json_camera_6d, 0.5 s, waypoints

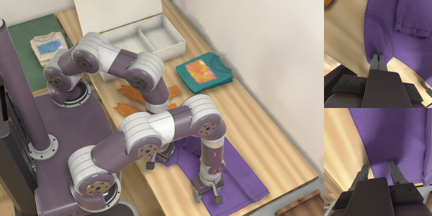R 157 308 1421, 0 63 78, 91 -33 26, 63. L 7 185 1506, 11 47 87, 84 42 -34, 5. Base. Camera 1313, 0 -63 -78
{"right": {"position": [0.157, 0.308, 1.421], "rotation": [-0.419, -0.707, 0.570, 0.908, -0.326, 0.264], "gripper": 0.063}, "left": {"position": [0.007, 0.185, 1.506], "rotation": [0.529, -0.773, 0.350, 0.841, 0.422, -0.339], "gripper": 0.005}, "base": [0.000, 0.000, 0.000]}

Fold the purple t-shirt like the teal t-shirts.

{"right": {"position": [0.157, 0.309, 1.422], "rotation": [-0.419, -0.707, 0.571, 0.908, -0.324, 0.266], "gripper": 0.063}, "left": {"position": [0.015, 0.167, 1.492], "rotation": [0.541, -0.596, 0.594, 0.840, 0.420, -0.343], "gripper": 0.007}, "base": [0.000, 0.000, 0.000]}
